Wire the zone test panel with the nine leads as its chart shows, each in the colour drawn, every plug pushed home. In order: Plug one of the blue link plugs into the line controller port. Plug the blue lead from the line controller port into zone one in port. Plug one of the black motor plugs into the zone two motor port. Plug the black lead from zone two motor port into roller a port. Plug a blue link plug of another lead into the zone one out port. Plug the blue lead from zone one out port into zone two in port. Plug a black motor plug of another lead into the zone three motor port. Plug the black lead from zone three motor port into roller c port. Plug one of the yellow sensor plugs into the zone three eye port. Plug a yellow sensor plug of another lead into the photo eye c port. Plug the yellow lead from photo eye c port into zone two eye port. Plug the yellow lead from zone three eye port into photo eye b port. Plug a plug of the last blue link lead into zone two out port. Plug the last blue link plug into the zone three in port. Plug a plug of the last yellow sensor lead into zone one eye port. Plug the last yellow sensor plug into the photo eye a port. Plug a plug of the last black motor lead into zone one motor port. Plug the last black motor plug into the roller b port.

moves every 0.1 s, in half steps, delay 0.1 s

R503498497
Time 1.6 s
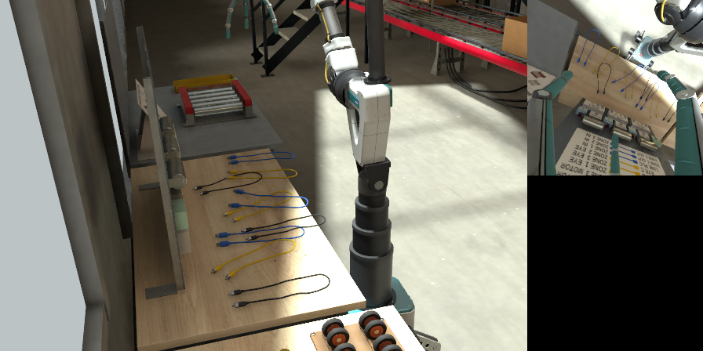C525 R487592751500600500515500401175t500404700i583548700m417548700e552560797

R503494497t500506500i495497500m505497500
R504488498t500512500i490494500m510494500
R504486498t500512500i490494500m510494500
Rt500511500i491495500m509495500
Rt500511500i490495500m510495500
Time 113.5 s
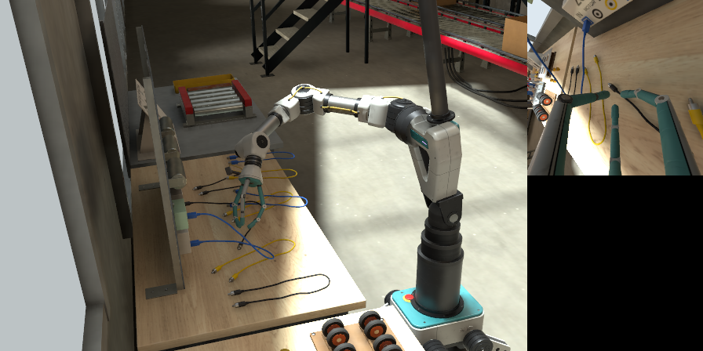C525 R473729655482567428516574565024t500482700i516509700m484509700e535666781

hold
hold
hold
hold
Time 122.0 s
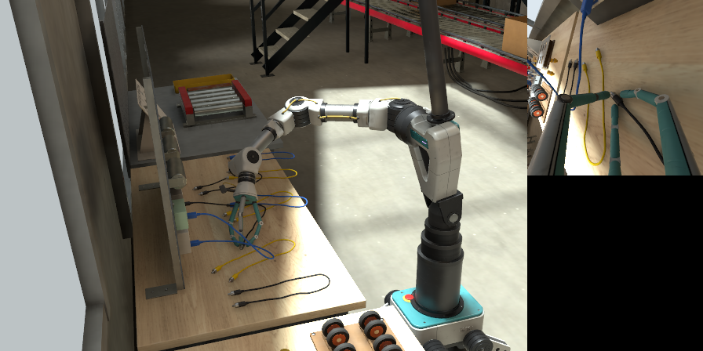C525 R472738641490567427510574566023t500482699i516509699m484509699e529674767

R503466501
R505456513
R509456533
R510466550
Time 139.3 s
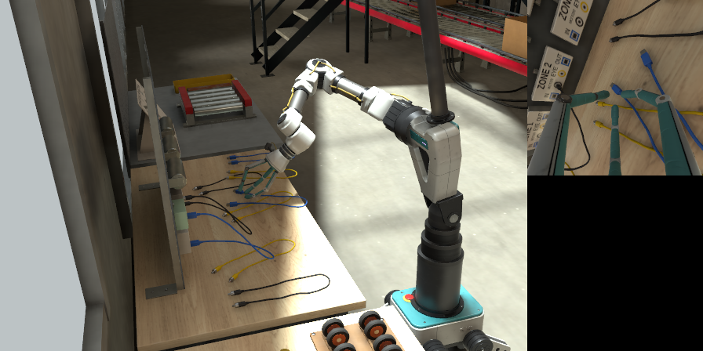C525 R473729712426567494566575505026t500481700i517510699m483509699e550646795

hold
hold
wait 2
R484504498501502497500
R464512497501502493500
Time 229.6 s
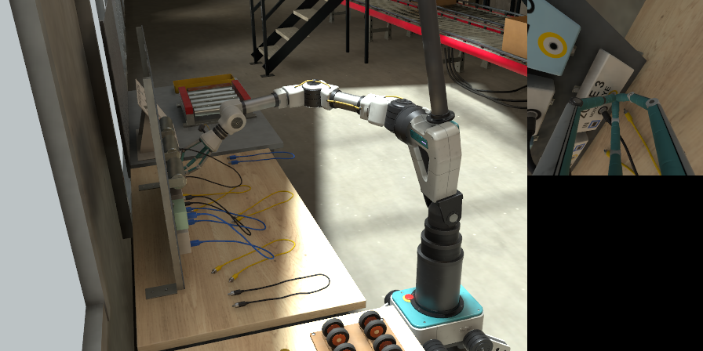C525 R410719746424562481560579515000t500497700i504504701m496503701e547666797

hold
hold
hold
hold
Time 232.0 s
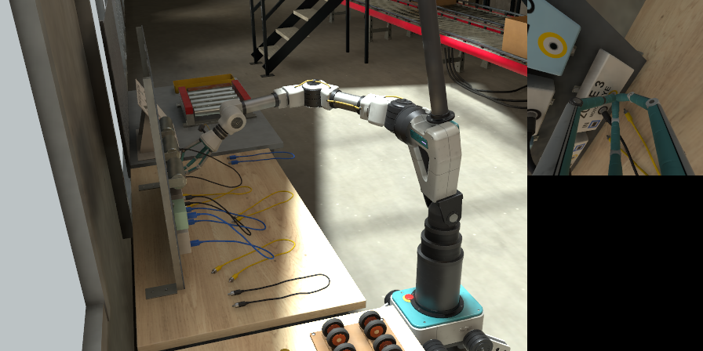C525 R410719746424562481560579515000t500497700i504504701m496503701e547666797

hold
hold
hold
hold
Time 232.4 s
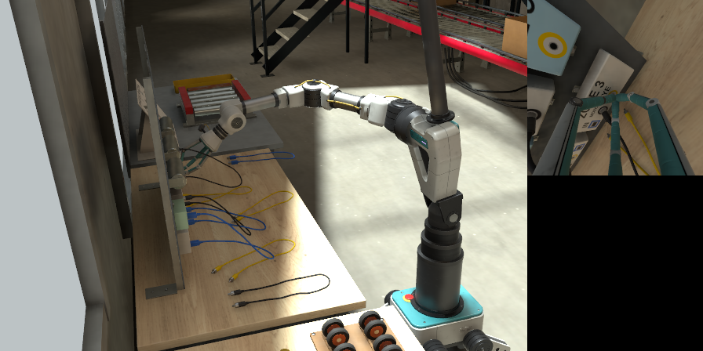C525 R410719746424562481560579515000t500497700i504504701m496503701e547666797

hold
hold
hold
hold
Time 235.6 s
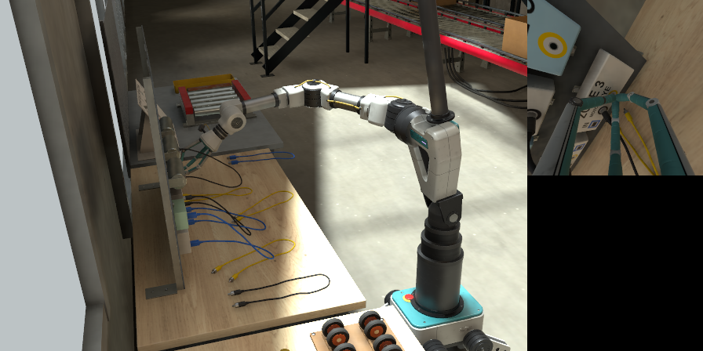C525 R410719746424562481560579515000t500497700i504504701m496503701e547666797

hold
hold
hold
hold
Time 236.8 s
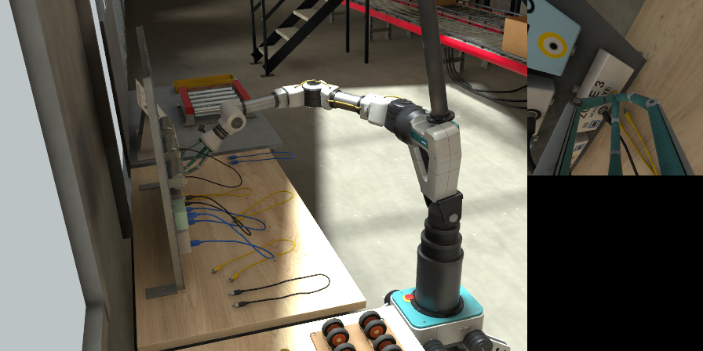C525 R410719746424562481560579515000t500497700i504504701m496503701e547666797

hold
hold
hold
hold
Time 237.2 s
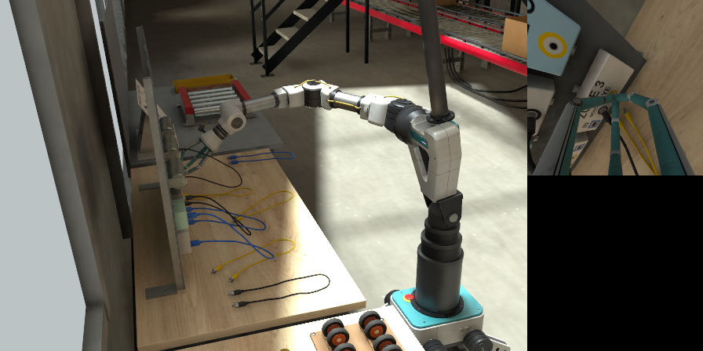C525 R410719746424562481560579515000t500497700i504504701m496503701e547666797

hold
hold
hold
hold
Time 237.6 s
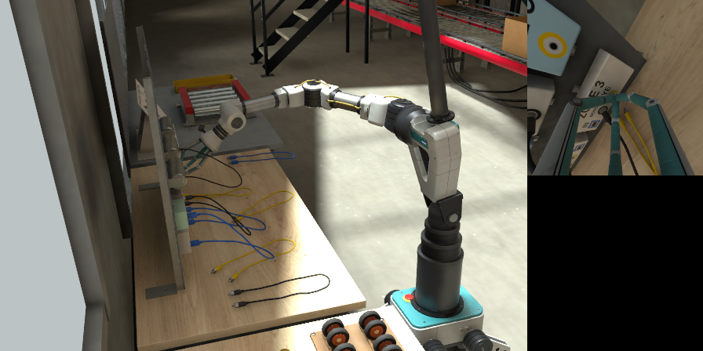C525 R410719746424562481560579515000t500497700i504504701m496503701e547666797

hold
hold
hold
hold
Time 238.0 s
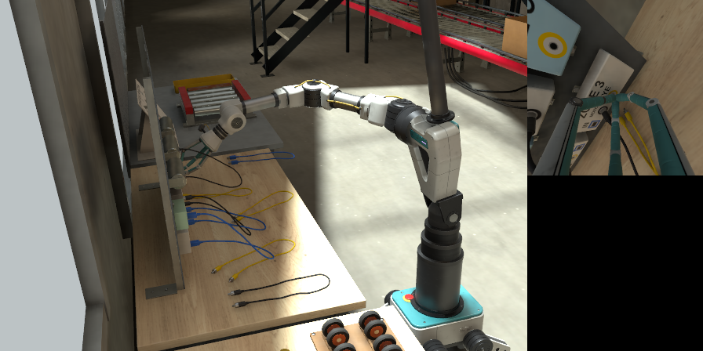C525 R410719746424562481560579515000t500497700i504504701m496503701e547666797

hold
hold
hold
hold
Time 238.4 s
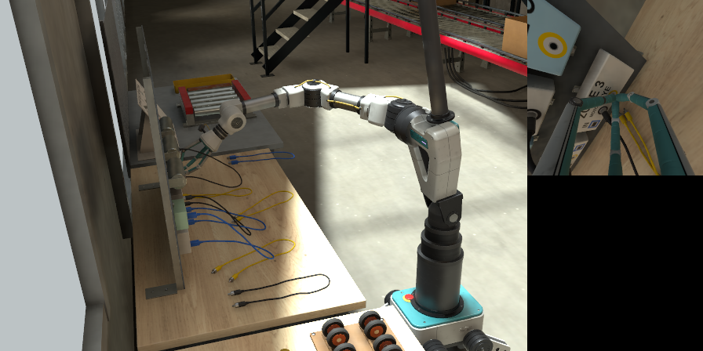C525 R410719746424562481560579515000t500497700i504504701m496503701e547666797

hold
hold
hold
hold
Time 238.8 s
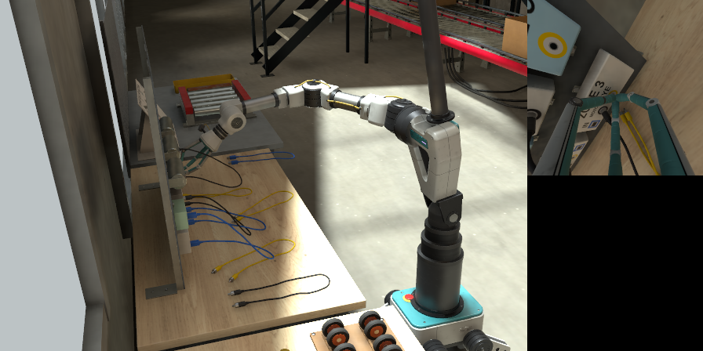C525 R410719746424562481560579515000t500497700i504504701m496503701e547666797

hold
hold
hold
hold
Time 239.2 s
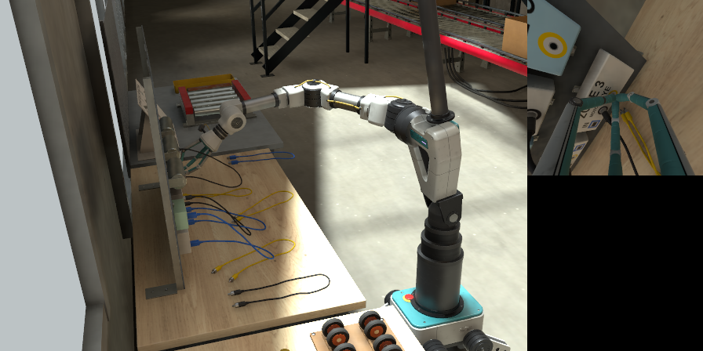C525 R410719746424562481560579515000t500497700i504504701m496503701e547666797

hold
hold
hold
hold
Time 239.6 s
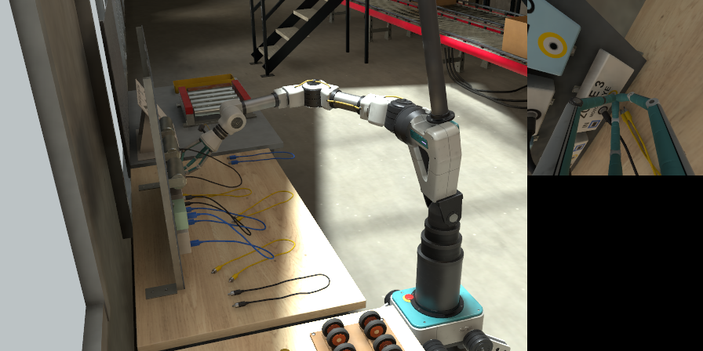C525 R410719746424562481560579515000t500497700i504504701m496503701e547666797

hold
hold
hold
hold
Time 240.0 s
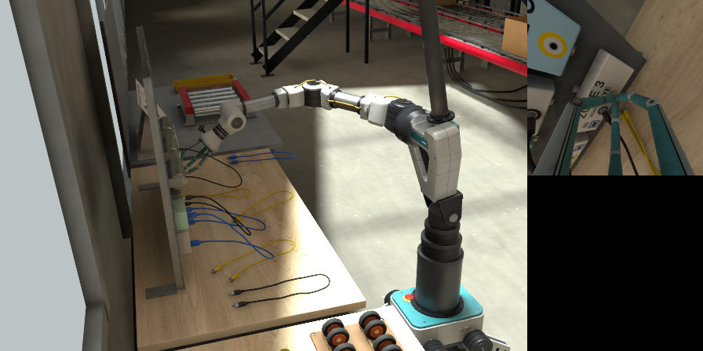C525 R410719746424562481560579515000t500497700i504504701m496503701e547666797

hold
R522480502i478486489
R544464508t500511495i485490492m517489491
R571440514t500497498i499498496m502498496
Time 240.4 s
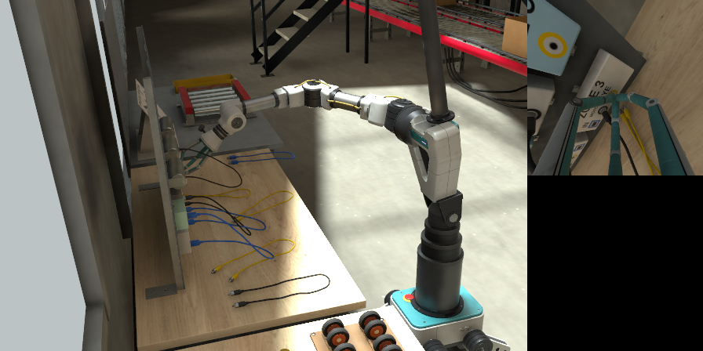C525 R411718746424562481560579515000t500497700i504504701m496503701e549666799

R590426519t500486499i510505498m490505498
R599418520t500486500i511506499m489506499
R602418521
R589426518
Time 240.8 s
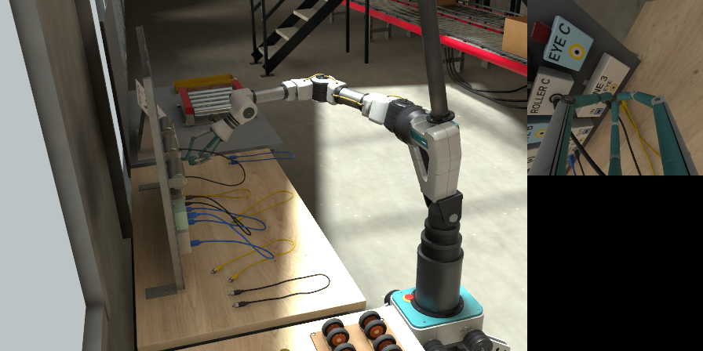C525 R425707749423561482559579515019t500483699i514508699m487508699e560663809

R575438515
R549460508
hold
hold
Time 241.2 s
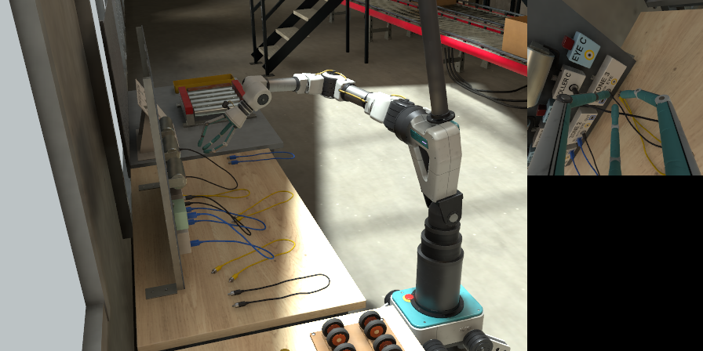C525 R436698752423561482560579515023t500482699i516509699m485509700e567663814

hold
hold
hold
hold
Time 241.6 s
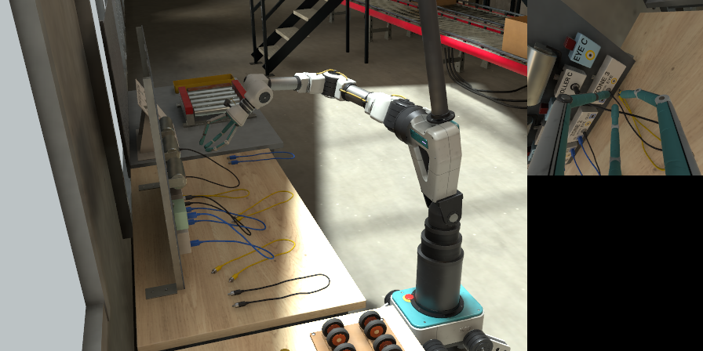C525 R437698752423562481560579515023t500482699i516509699m485509700e567663814

hold
hold
hold
B497500500
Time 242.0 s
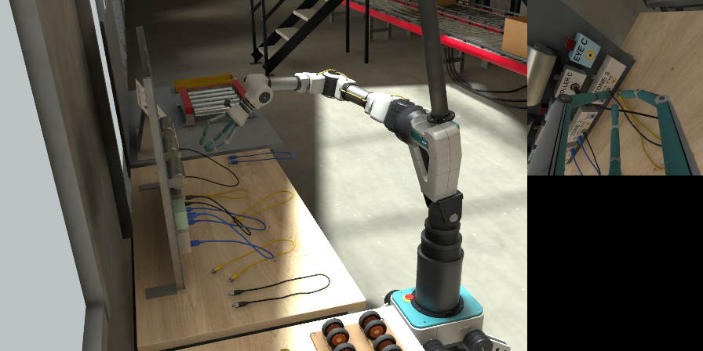C525 R437698752423562481560579515023t500482699i516509699m485509700e567663814

B486500500
B474500501
B470500501
B479501500
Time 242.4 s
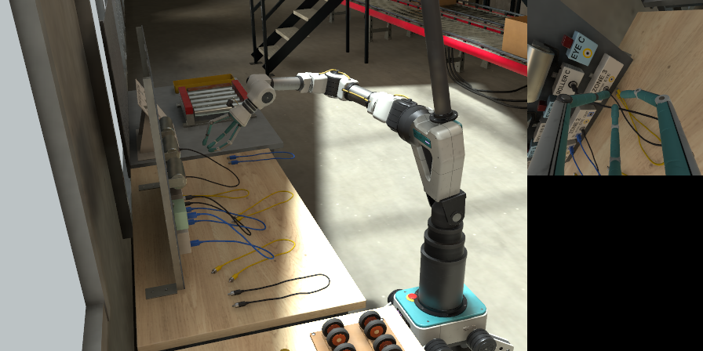C525 R443698753424562481560579515023t500482699i516509699m485509700e575663816

hold
hold
hold
hold
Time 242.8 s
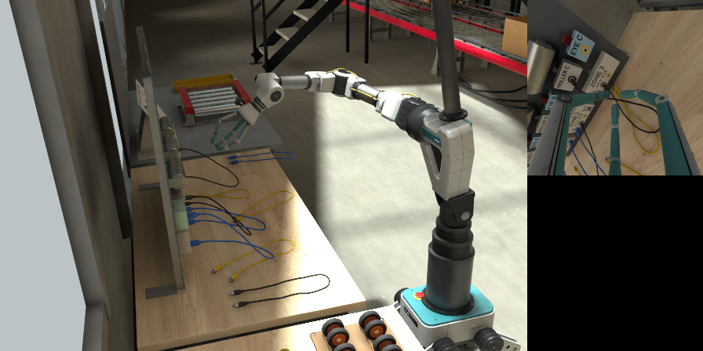C525 R447698754424562481560579515023t500482699i516509699m485509700e577663816

hold
hold
hold
R504496498
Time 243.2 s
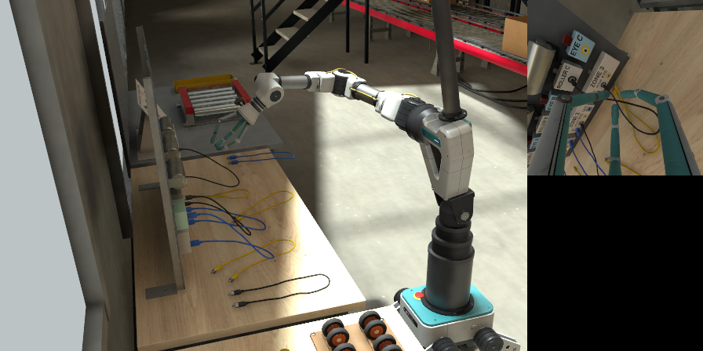C525 R447698754424562481560579515023t500482699i516509699m485509700e577663816

Rt500501500m501500500
R513486501t500505500i496498500m505497500
R532470504500498500500
R559452508500496500500t500505500m505497500
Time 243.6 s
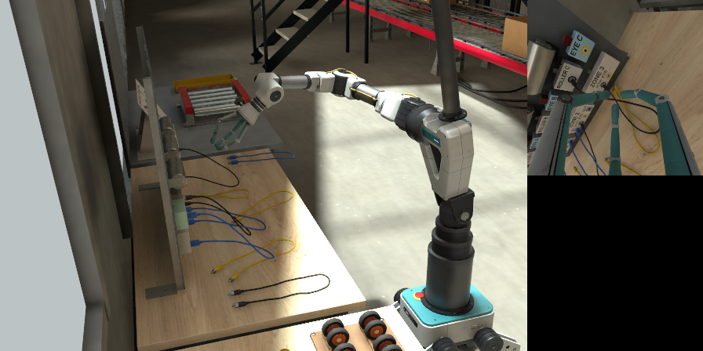C525 R447697754424562481560579515018t500485699i514508699m487507700e578663817

R585442508501494497500t500505500i497498500m505497500
R602460495501492497500t500505500i497498500m505497500
R609496475502492495500t500505500i497498500m505497500
R604534458502490495500t500505500i496498500m505497500
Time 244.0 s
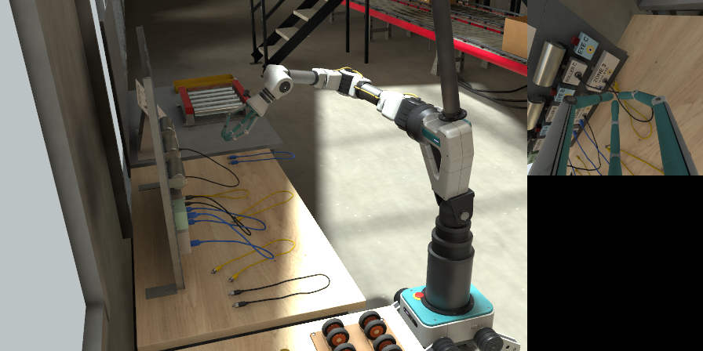C525 R461690755425562479560578517005t500491699i510506699m494504700e587665822

R595560446502490495500t500505500
R589574442500490496500i496498501
R585580439500492496500i496498500
R576586438500492496500t500503499i495497500
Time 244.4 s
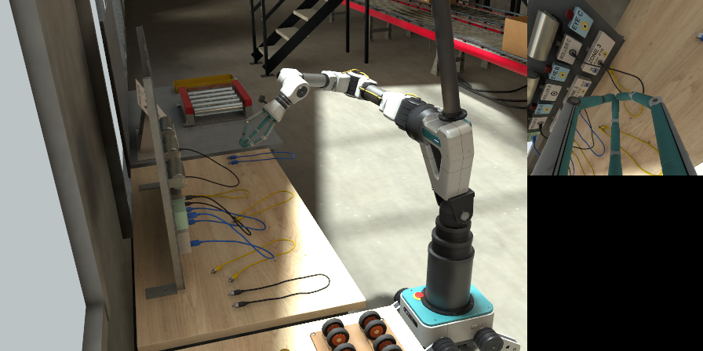C525 R476700747427564476561577521000t500494700i507504700m495504701e593669825

R566588439500490496500t500506498i495497498m507495497
R544586443500490496500t500507497i494496497m508495496
R521578450t500507498
R493568457501496497500
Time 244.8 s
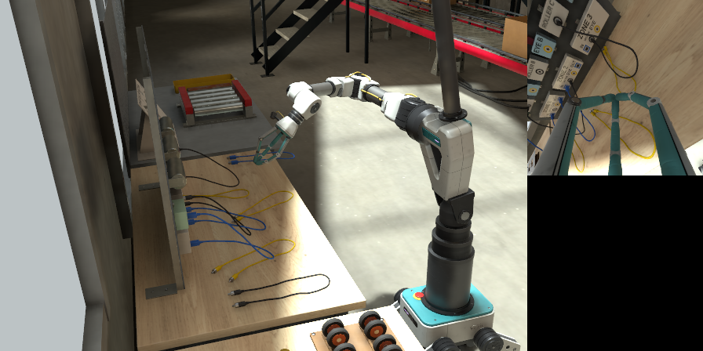C525 R486714737430566473561575524000t500495700i506503700m496503700e593671825

R470562465t500506498e454490482
R456554472501498497500
R454546478
R465534484500498500500
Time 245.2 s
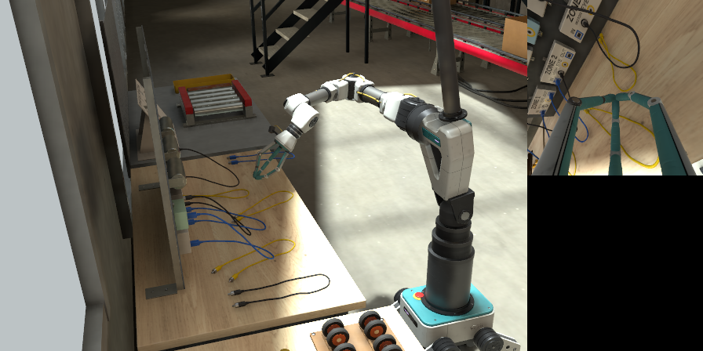C525 R482725732431567472562574525000t500496700i506503700m496504700e585669821

R481520490t500505498m507495497
R493506494
hold
hold
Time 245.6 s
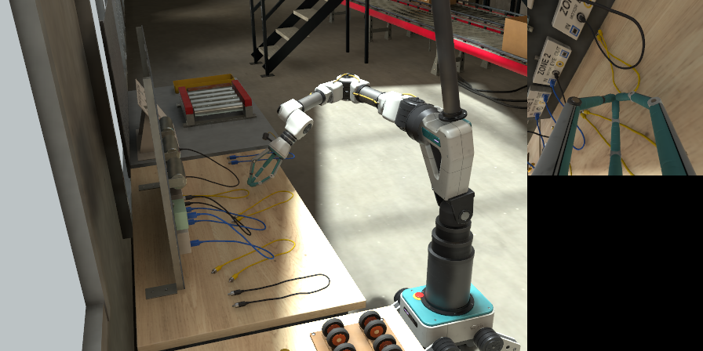C525 R478729730431567471562574526000t500495700i506503700m496504700e583669820

hold
hold
Rt500505498m507496497
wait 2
R486510493t500504498m506496497
R471524488t500499498i498499498m501499498
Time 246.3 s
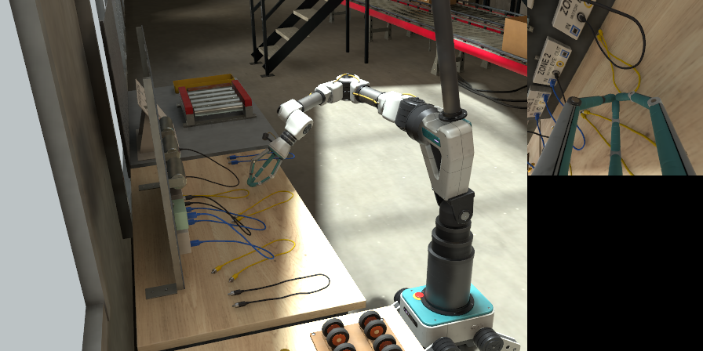C525 R477729730431567471562574526000t500495700i506503700m496504700e582669820

R456536483t500491499i505503499m493504499
R455538484t500487500i509505500m489507500
R469526489
R486514493m495503501
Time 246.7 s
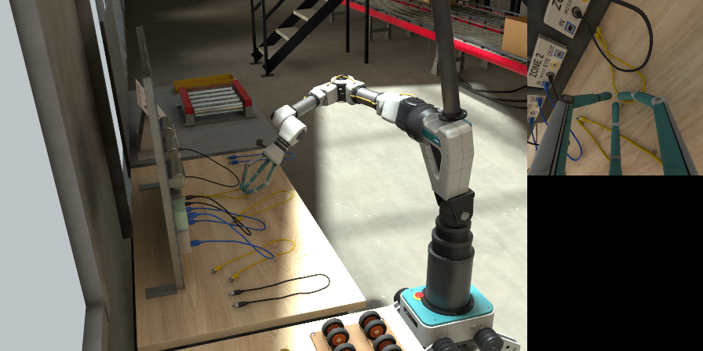C525 R470735727432567471562574526020t500482699i513508699m486509700e576669816

R497508497m498500500
R501510497
R501514497t500501500
R503516497t500502500i498499500m503498500
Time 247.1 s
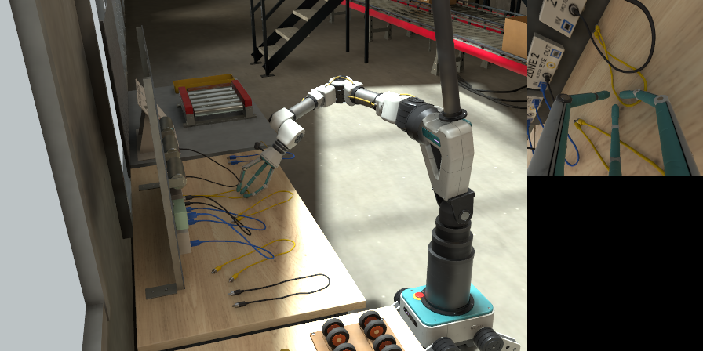C525 R469738727431567471562574526023t500482699i515508699m484509700e575670815

R504512498t500504500i496498500m505497500
R506508500t500504500i496498500
R504506500t500504500i496498500m505498500
R504504500t500504500i496499500m505499500
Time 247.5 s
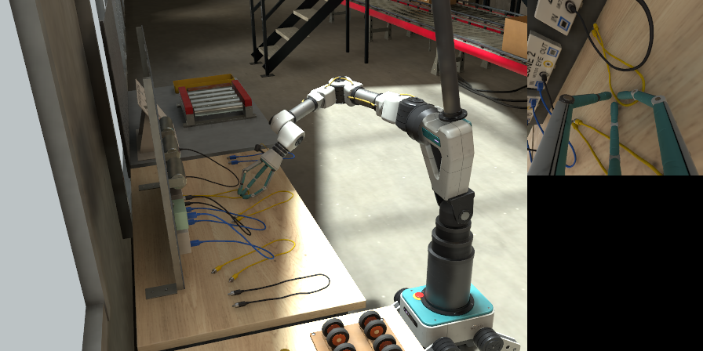C525 R470739727431567471562575526011t500487699i510504699m489504699e575670815

R504504500t500504500i496499500m505499500
Rt500504500i496500500m505499500
Rt500504501i496500501m504500501
R504498500t500504500m505500500
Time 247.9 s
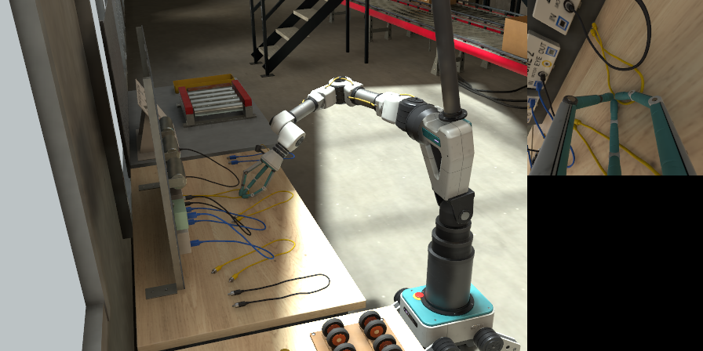C525 R470740728431567471562575526002t500491700i507501699m494501700e575670815

R507492508t500505500i495500500m505499500
R515486520t500506499i494499499m507499499
R524482542t500506499i493499499m507498499
R534482562t500507499i493497499m507497499
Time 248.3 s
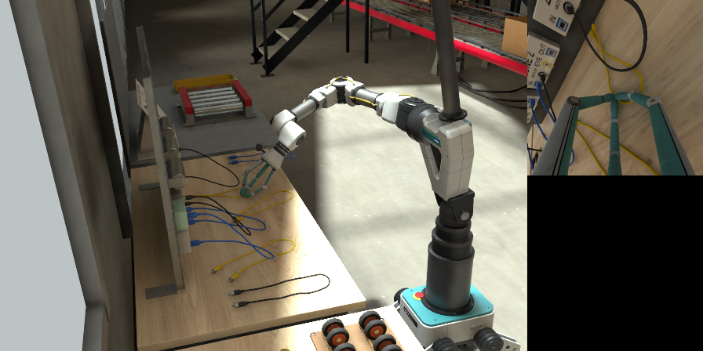C525 R472739731431567471562574526000t500494700i507503701m494503701e579671818

R536486578t500507499i492497498
R536492587t500506498i492496497m509496496
R525494593t500510496i486492494m515492493
R513496596t500513494i482490492m519489491
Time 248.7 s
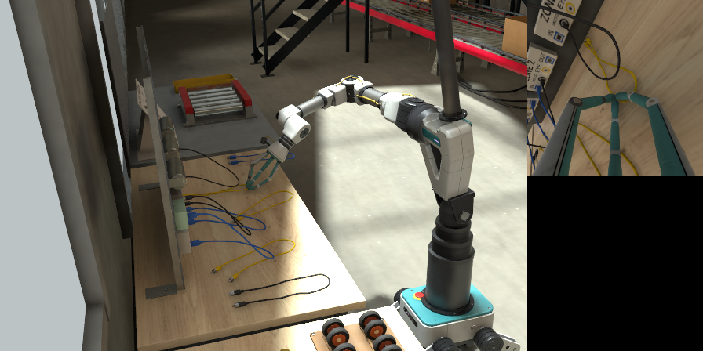C525 R477737745431567471562574526000t500496701i506503701m495503702e592673824

R500496600
R493496598
R489496600
R486496599
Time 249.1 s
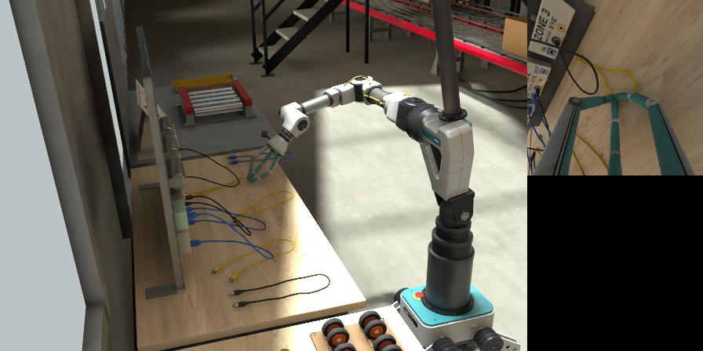C525 R476737761432567471562574526000t500497700i506503701m495503702e601675828

R486496599500500500500
R488496598
R504498595
R524496590
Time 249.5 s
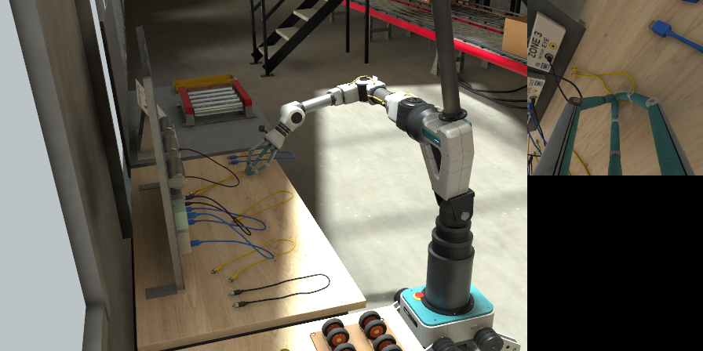C525 R474737778432567471562574526000t500497700i506503701m495503702e607675829

R553496571
R575496551
R593498527e593532512
R601500509
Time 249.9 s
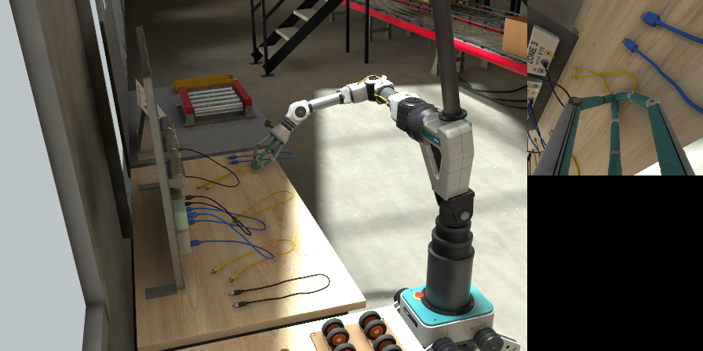C525 R484737789432567471562574526000t500497700i506503701m495503702e620676831

R601502489
R600506474
R599506466
R595506463e579508492
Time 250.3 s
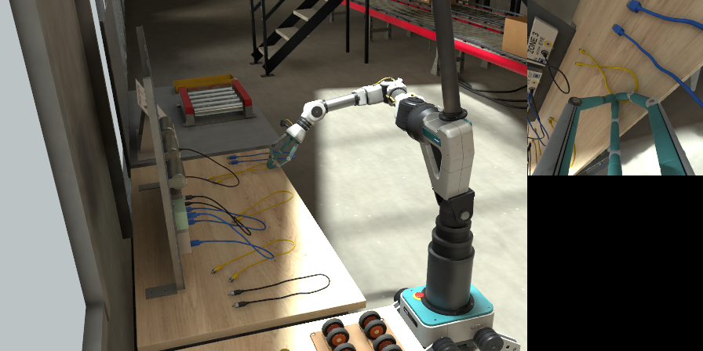C525 R500738786431567471562574526000t500497700i506503701m495503702e636680832

R588504466e573510489
R576504469e565512489
R550502480e545506493
R528500489
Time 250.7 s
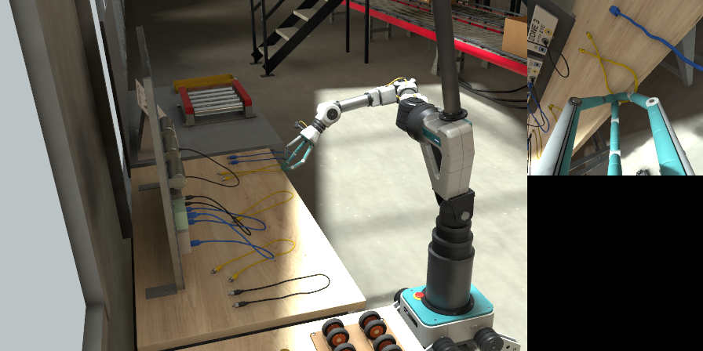C525 R513739781431567471562574526000t500497700i506503701m495503702e647681830

hold
hold
hold
hold
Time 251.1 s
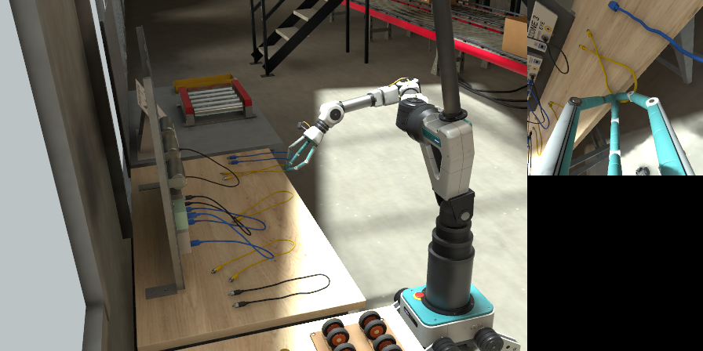C525 R514739781432567471562574526000t500497700i506503701m495503702e648681830

R500494496
R498490496t500506497i488494494m512493494
R498490496t500494499i500501497m500500497
R498490496502500499500t500486500i510506499m490506498
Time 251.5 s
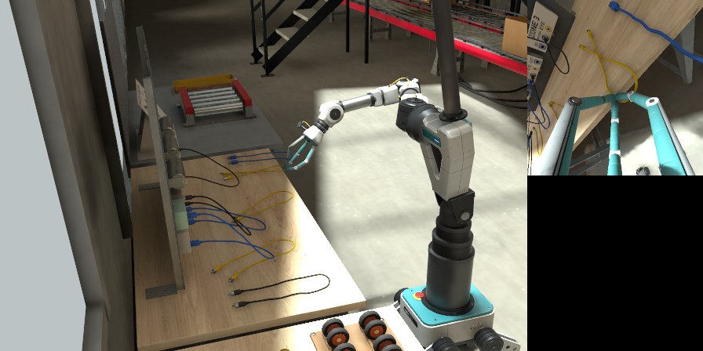C525 R514739781432567471562574526000t500494699i506502700m494503701e648681830

R496488495503500492500t500486500i511508499m488508499
R496484495508500484500i510507500
R493478494513500473500i504503500m496502500
R493474494514500466500i501500500
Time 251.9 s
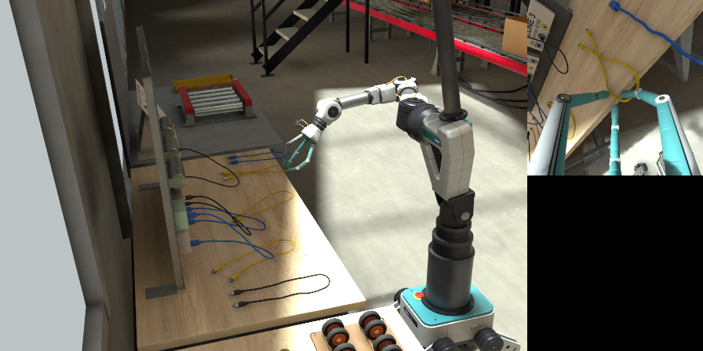C525 R513737781437573474567568528027t500481699i517510699m483510700e643679831

R493462494511500469500m501500500
R496452495509500479500
R498442496506500489500i499500500
R501438497e481502501
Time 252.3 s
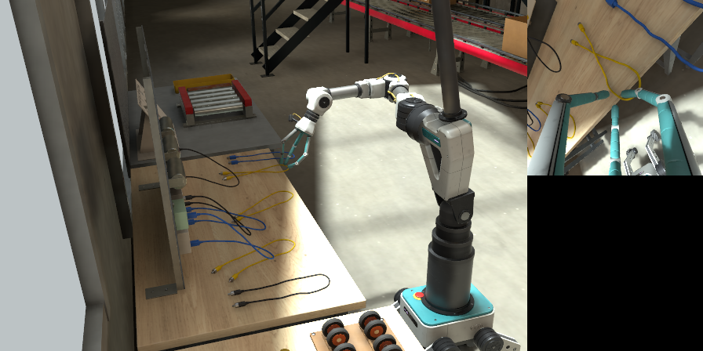C525 R513731781448582478576557532026t500480699i517510699m483510700e633675832

R501454497
hold
R504490498
hold
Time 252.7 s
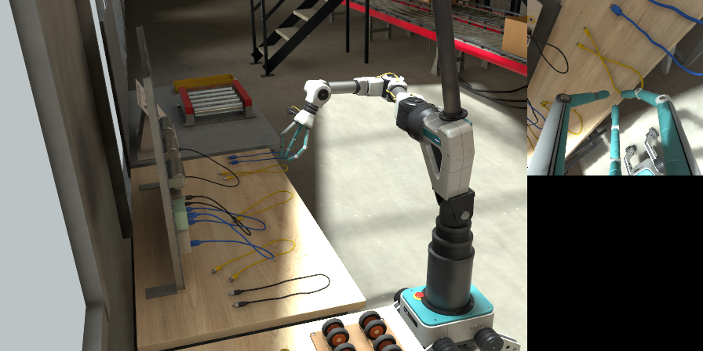C525 R513726781449583479576556533026t500480699i517510699m483510700e631676832

hold
hold
hold
hold
